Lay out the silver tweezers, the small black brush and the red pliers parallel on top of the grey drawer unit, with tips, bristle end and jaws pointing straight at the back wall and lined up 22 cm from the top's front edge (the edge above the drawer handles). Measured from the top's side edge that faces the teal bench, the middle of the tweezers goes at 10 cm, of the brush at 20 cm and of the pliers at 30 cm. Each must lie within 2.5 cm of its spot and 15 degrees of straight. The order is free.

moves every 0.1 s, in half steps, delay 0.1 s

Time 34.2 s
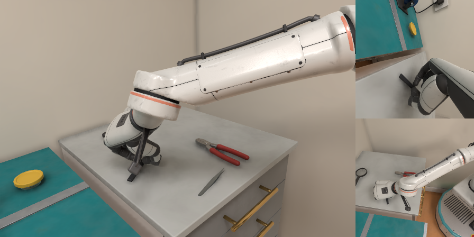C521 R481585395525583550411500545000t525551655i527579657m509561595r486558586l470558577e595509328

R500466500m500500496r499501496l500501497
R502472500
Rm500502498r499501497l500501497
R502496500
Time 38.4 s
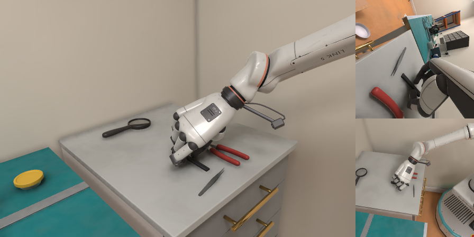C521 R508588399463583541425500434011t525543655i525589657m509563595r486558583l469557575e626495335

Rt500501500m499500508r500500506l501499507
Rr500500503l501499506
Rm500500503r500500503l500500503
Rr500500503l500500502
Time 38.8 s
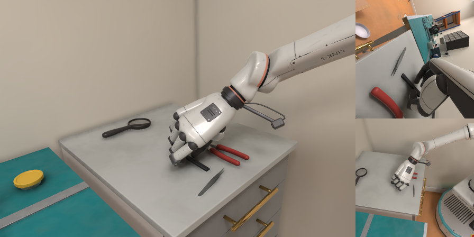C521 R508588399463583541425500434010t525544655i525589656m509561605r486557592l470555584e626495335

Rm500500501
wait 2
R502494500t500499500i500501500
R502486498
R502476498i499501500
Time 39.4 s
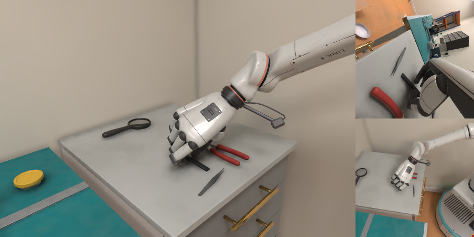C521 R508587399463583541425500434011t525544655i525590656m509562605r486557594l470555585e626495335

R500468498498504500500
R503470495496510499500
R506478489492518500500
R510488484488528499500
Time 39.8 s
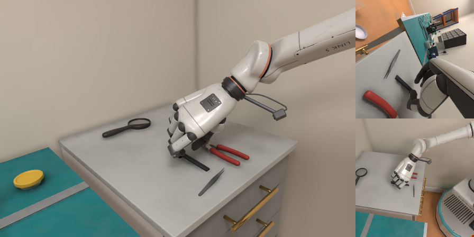C521 R508581398466585541420498439011t525543655i525591656m509562605r486557594l470555585e629493332

R513494478484536501500
R514498474482540500500
R514496472480544500500
R514496472480544500500
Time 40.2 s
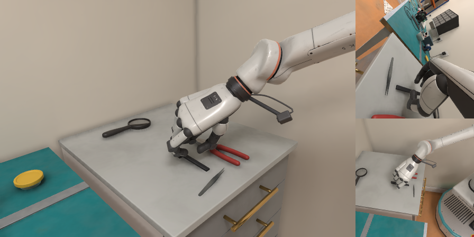C521 R511581394477590537408492462011t525543655i525591656m509562605r486557594l470555585e632492328

R516496473480544500500
R514496472482542500500
R513496476482540500500
R513498476482538500500
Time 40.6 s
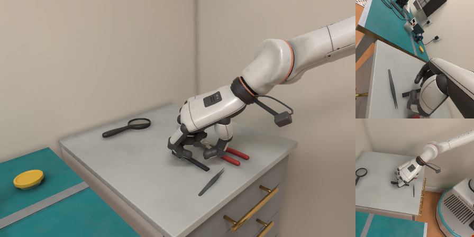C521 R516582387490596527401490499011t525543655i525591656m509562605r486557594l470555585e638490322

R513498476482540500500
R514500472482540500500
R514500472480540500500
R514504474480542500500
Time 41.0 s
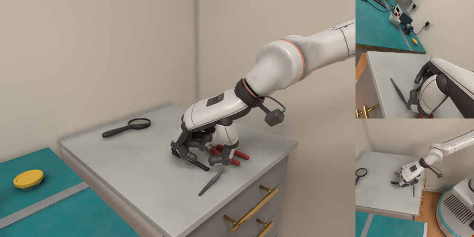C521 R519582381497599515405492530011t525543655i525591656m509562605r486557594l470555585e641489319

R513510476480542498500
R513514478482536498500
R510514482486528499500
R509514488490520498500
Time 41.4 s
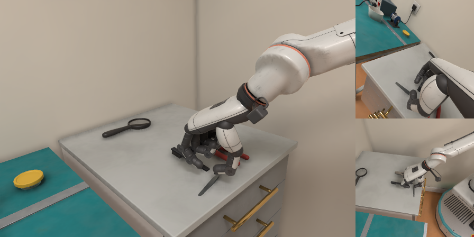C521 R522585376500600502417498555011t525543655i525591656m509562605r486557594l470555585e641489318

R506510493496510499500
R503506497498504500500
hold
hold
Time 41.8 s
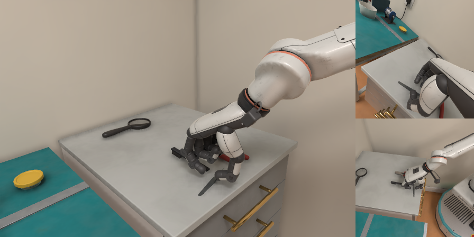C521 R522587375500600500420500560011t525543655i525591656m509562605r486557594l470555585e641489318

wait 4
R502498502
hold
hold
hold
R502500498
R507504495
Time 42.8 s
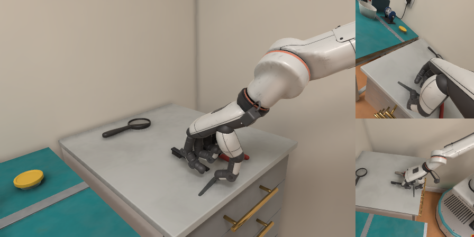C521 R522587375500600500420500560011t525543655i525591656m509562605r486557594l470555585e640489319

R510506494
R507506495
R502508498
R502510498
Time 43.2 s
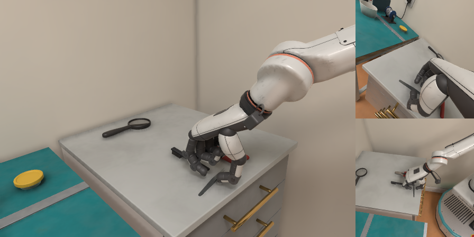C521 R523588374500600500420500560011t525543655i525591656m509562605r486557594l470555585e641489318

R502510500
R502510500
R502510500
R502510498
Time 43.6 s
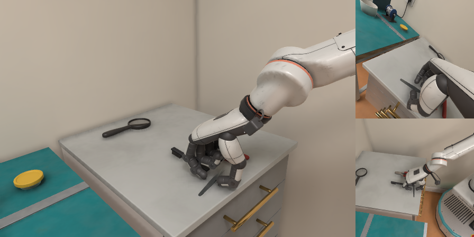C521 R523590374500600500420500560011t525543655i525591656m509562605r486557594l470555585e640489319

R502510498
R502498500
hold
Ri500500501
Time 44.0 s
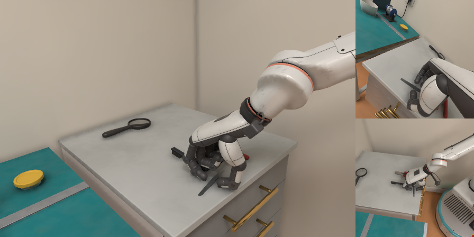C521 R523591374500600500420500560012t525543655i525591656m509562605r486557594l470555585e640489319

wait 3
R502500498t500503500i500497500
Rt500503499i500498499r500500499
Rt500506498i501495498m500500496r499500496l501501497
Rt500508497i501492497m500500495l501501496
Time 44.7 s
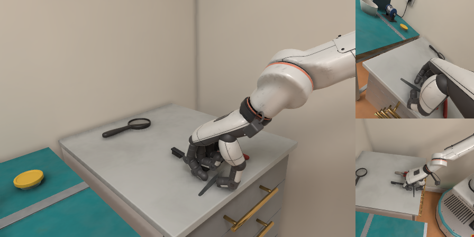C521 R523591374500600500420500560007t525546654i525588656m509561604r486557592l470556584e640489319

Rm500500495r500500496
Rm500500495r500500496l501501496
Rt500497503i500501503m500501506r500500504l500499504
Rt500499503i500499503
